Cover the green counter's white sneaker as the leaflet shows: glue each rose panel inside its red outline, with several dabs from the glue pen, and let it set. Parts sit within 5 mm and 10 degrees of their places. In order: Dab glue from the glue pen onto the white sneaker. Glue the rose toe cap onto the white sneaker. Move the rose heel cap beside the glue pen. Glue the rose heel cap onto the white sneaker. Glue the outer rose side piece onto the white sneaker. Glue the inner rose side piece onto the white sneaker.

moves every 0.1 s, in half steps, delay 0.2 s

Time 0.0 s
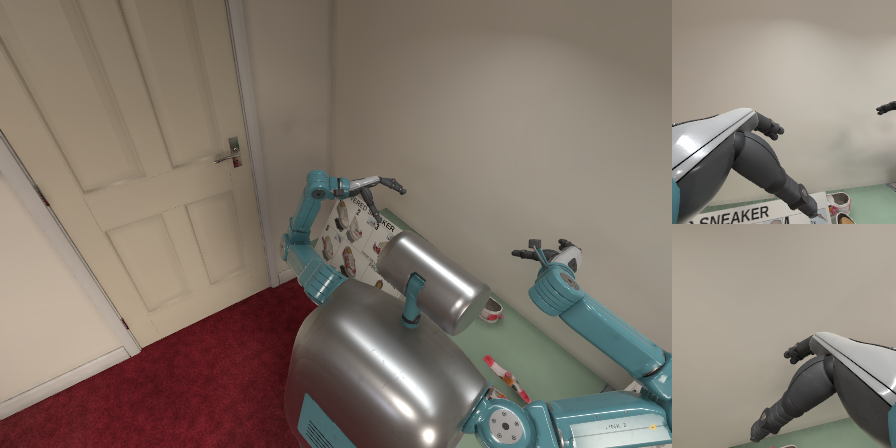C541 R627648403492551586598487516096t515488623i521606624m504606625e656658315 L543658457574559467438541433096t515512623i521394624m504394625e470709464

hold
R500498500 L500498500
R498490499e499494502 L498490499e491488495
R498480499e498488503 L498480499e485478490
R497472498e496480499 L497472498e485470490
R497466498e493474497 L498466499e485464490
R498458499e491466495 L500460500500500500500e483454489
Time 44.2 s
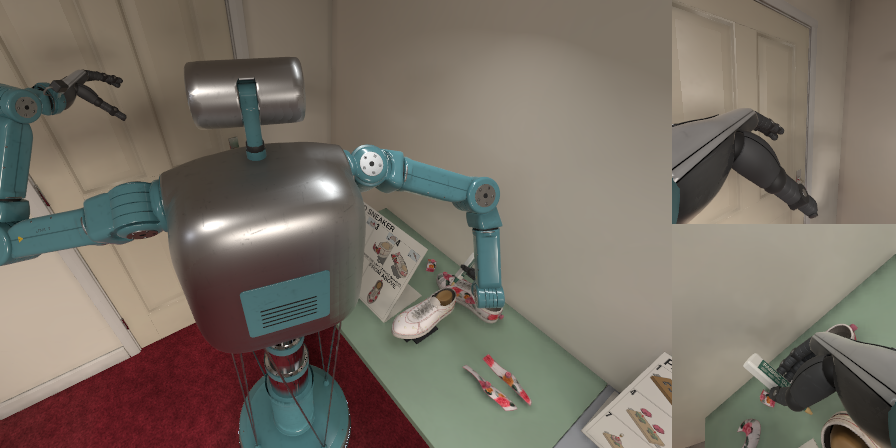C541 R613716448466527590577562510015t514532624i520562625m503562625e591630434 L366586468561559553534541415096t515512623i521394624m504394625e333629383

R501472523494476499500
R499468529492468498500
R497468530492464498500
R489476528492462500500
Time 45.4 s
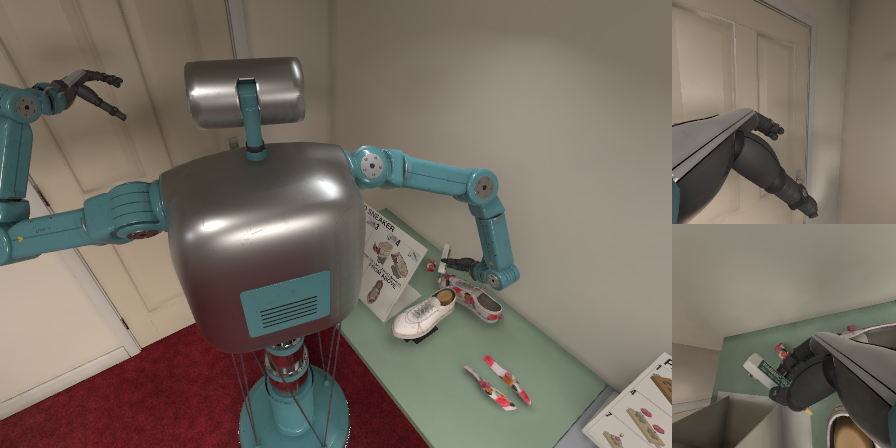C541 R597716456420530552556567548015t514532624i520562625m503562625e591628439 L366586468561559553534541415096t515512623i521394624m504394625e333629383

Rt503524491i500483493
R500500500
hold
hold
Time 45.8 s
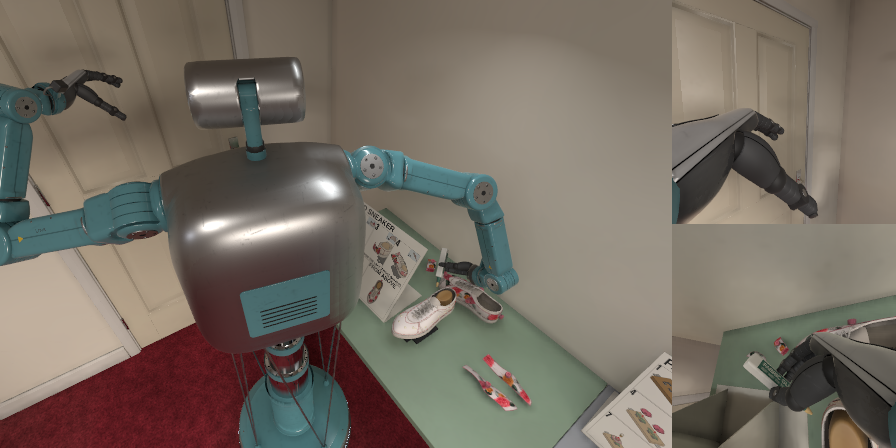C541 R596718454419529550554568549015t514532624i521562625m503562625e591630437 L366586468561559553534541415096t515512623i521394624m504394625e333629383

R500504490498502501500
R502510482496502501500
R501514478496502501500
R499514479
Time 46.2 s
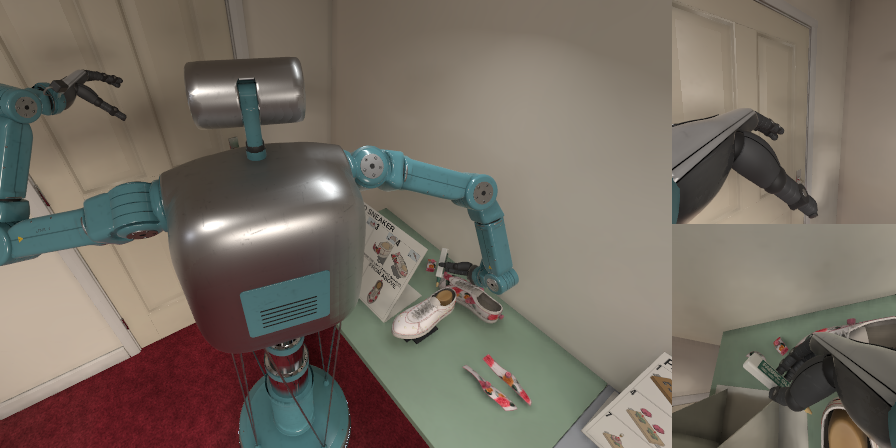C541 R596718453419529551554569548015t514532624i521562625m504562625e591630437 L366586468561559553534541415096t515512623i521394624m504394625e333629383

R499510485
R500502498
R499490512
R493482521
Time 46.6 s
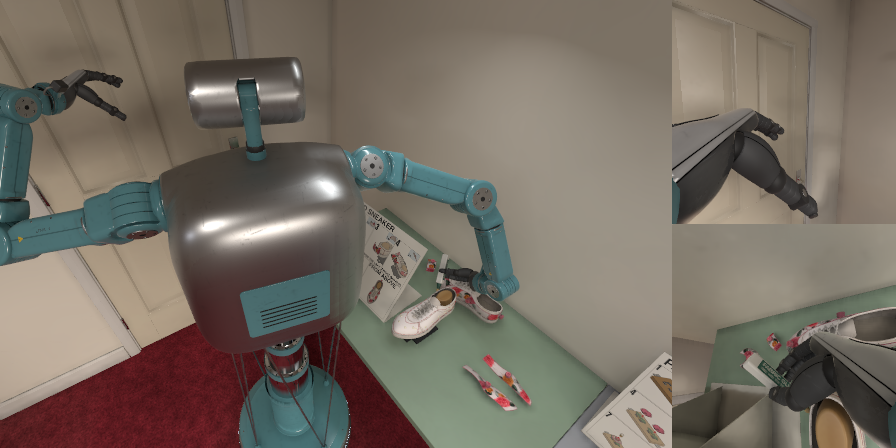C541 R596721449419529551555570546015t514532624i521562625m504562625e590633434 L366586468561559553534541415096t515512623i521394624m504394625e333629383

R480484507
R467494484
R475508467
R490518467
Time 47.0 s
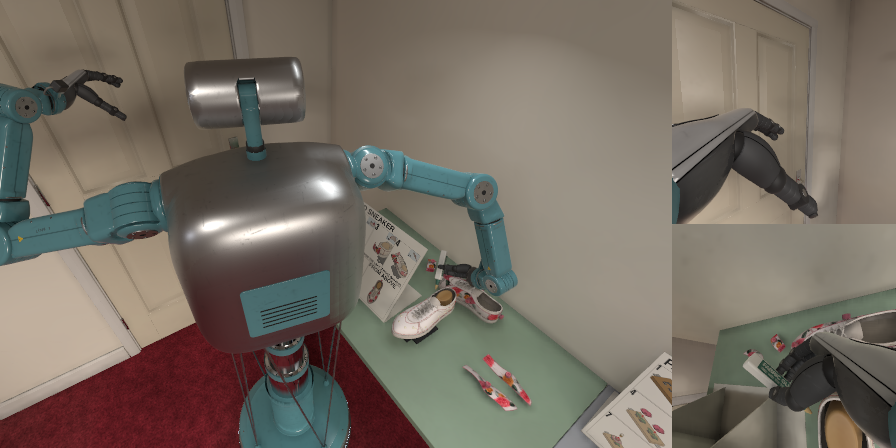C541 R594719452419530551555570546015t514532624i521562625m504562625e591629438 L366586468561559553534541415096t515512623i521394624m504394625e333629383

R497514477
R499504494
R499490514
R494480523
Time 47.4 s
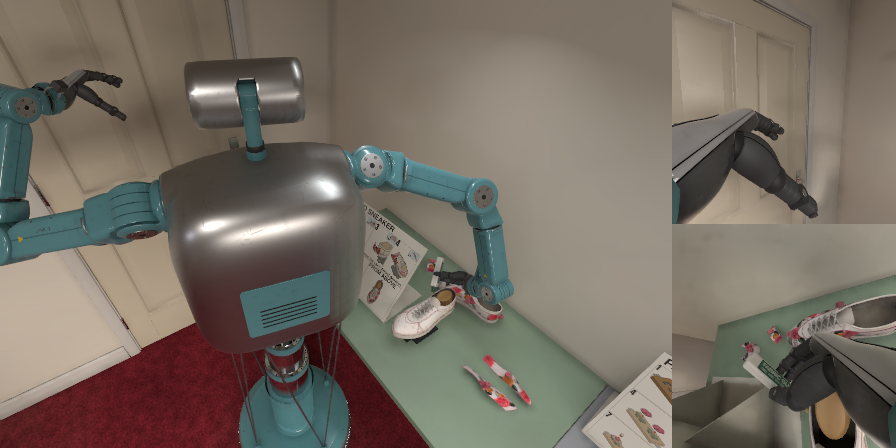C541 R591721446419529551555570546015t514532624i521562625m504562625e591632435 L366586468561559553534541415096t515512623i521394624m504394625e333629383

R480482505
R470490478
R477504466
R490516467t504524491
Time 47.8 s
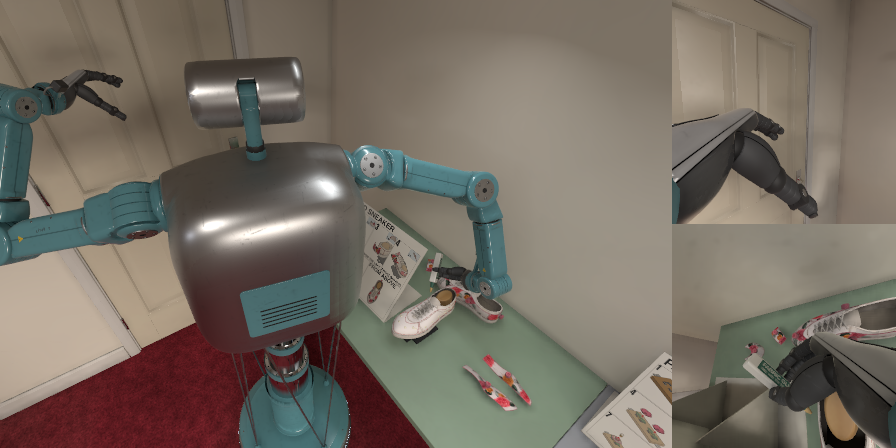C541 R589718448419530551555570546015t514532624i521562625m504562625e591628438 L366586468561559553534541415096t515512623i521394624m504394625e333629383

R497514479
R499504494
R499490512
R493482521
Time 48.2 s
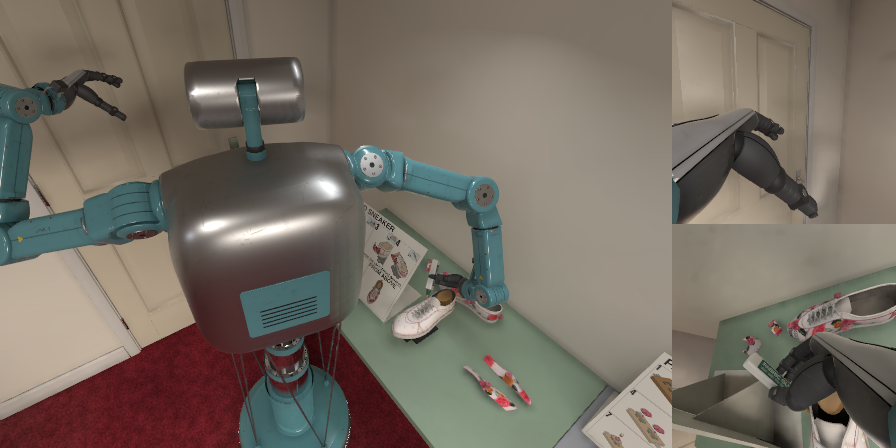C541 R586720442419529551555570546015t515532624i521562625m504562625e591631434 L366586468561559553534541415096t515512623i521394624m504394625e333629383

R478484505
R467494482
R474508471
R489516470
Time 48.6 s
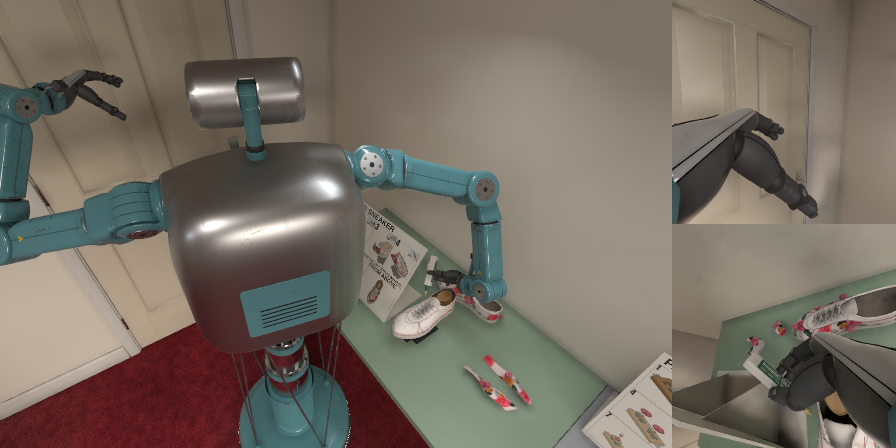C541 R582717443419530551555570546015t515532624i521562625m504562625e591628437 L366586468561559553534541415096t515512623i521394624m504394625e333629383

R498512481
hold
R498492510
R493484519
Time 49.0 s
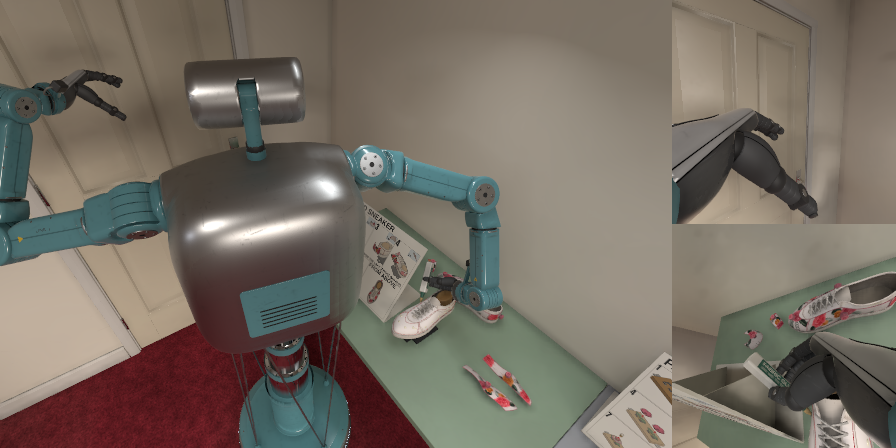C541 R580719438419529551555570547015t515532624i521562625m504562625e591631434 L366586468561559553534541415096t515512623i521394624m504394625e333629383

R478490507
R464502487
R471512474
R488518472
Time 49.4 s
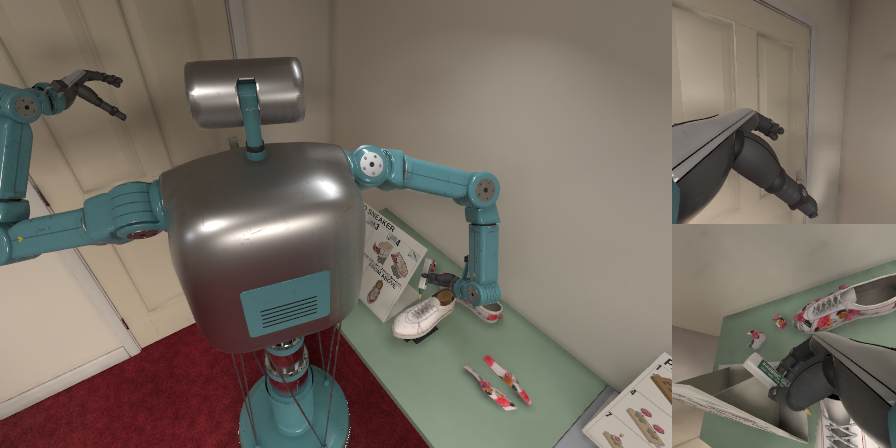C541 R578718440419530551555570546015t515532624i521562625m504562625e591628437 L366586468561559553534541415096t515512623i521394624m504394625e333629383

R498512483
hold
R500494508
R502486517
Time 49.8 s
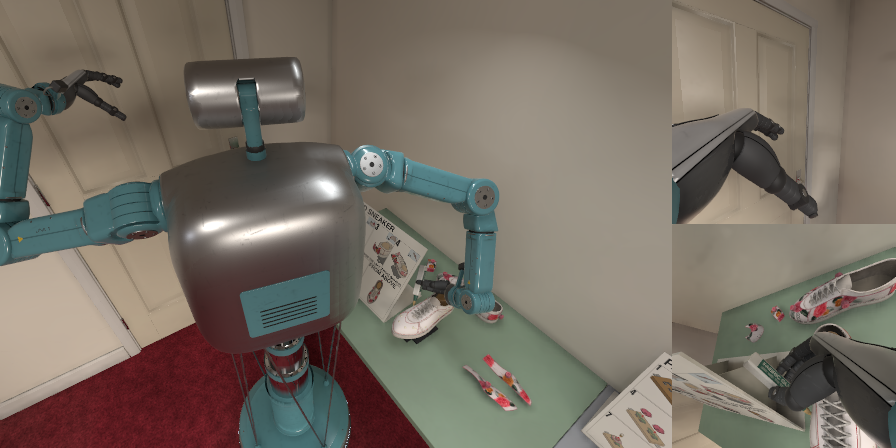C541 R574720436419529551555570547015t515532624i521562625m504562625e591631433 L366586468561559553534541415096t515512623i521394624m504394625e333629383

R503484521
R502486519
hold
R501496504
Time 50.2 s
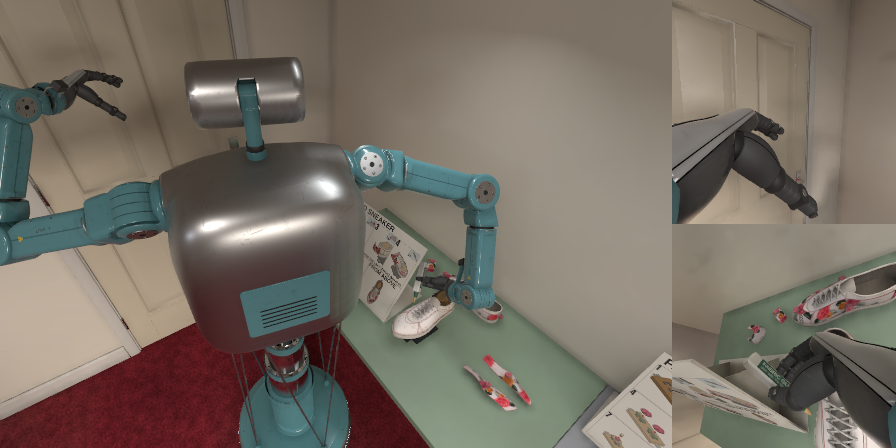C541 R574718438419530551555570546015t515532624i521562625m504562625e591629436 L366586468561559553534541415096t515512623i521394624m504394625e333629383

hold
hold
R504500519499498498500
R507502541498494493500
